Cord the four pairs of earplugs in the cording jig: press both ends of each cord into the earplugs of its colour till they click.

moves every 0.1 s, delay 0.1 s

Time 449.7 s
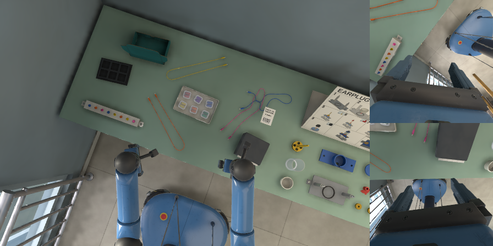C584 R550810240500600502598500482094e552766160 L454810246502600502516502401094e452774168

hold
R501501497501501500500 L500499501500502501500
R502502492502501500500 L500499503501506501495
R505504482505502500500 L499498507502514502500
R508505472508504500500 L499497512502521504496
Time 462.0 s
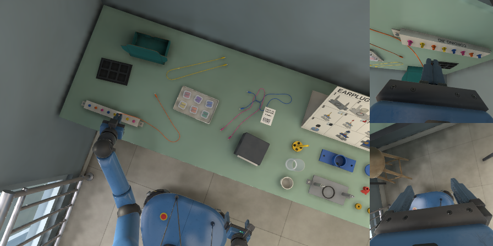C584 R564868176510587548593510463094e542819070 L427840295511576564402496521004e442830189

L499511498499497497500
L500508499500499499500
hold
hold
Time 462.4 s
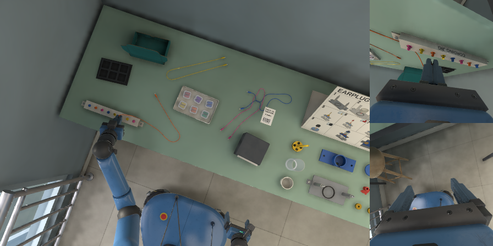C584 R564868176510587548593510463094e542819070 L427844294511576564401501517004e443831186

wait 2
L500503501
L500506501
L500507500
L500507499
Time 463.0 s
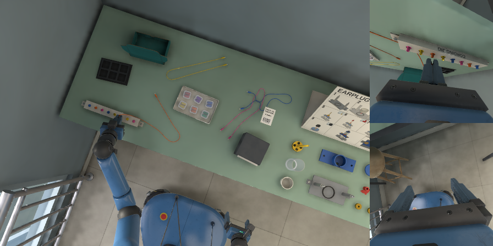C584 R564868176510587548593510463094e542819070 L427845294511576564401500517004e443831186

L500507500
L500506500
L500505499
L500505499
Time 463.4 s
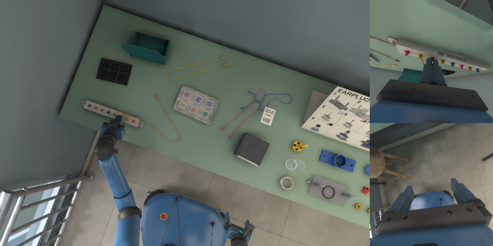C584 R564868176510587548593510463094e542819070 L427848294511575565401500517004e443831185

hold
hold
L500506500
L501507500
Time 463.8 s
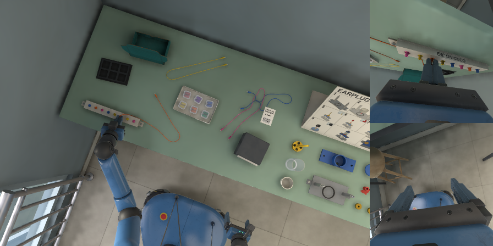C584 R564868176510587548593510463094e542819070 L427848294511575565401500517005e443831184

L501509500
L501511500
L501511500
L501510500
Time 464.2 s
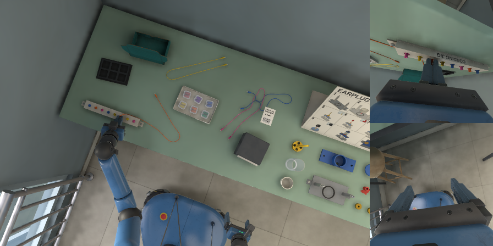C584 R564868176510587548593510463094e542819070 L427849294511574566401500517005e443831184

L501510500
hold
hold
L501508500
L501506500
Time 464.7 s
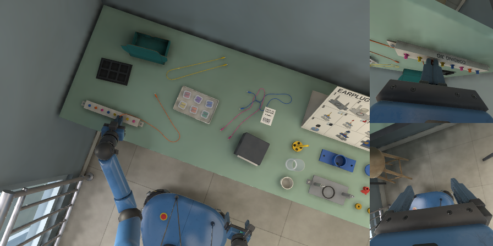C584 R564868176510587549593510463094e542819070 L427849294511574566401500517005e444832183

L500504500
L500502500498501500516
hold
R500500500 L501501500
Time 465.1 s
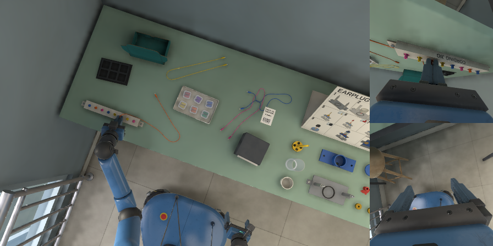C584 R564868176510587548593510463094e542819070 L427849294511575565401500517005e443831184

hold
hold
hold
hold
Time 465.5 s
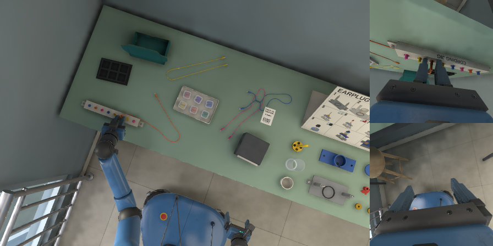C584 R564868176510587548593510463094e542819070 L427850294511576564402500517021e443831184

L499498498
L499494497
L500487496
L500480496500502502504
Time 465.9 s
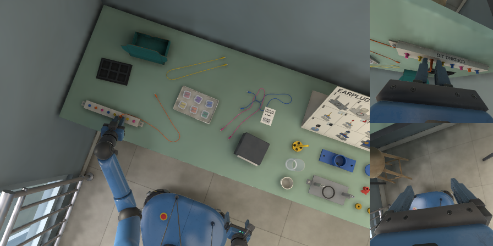C584 R564868176510587548593510463094e542819070 L427848293511576564402500517021e443831184

L502473498501506507500
L506469501502510513509
L510472505502515519500
L513477509501519524513
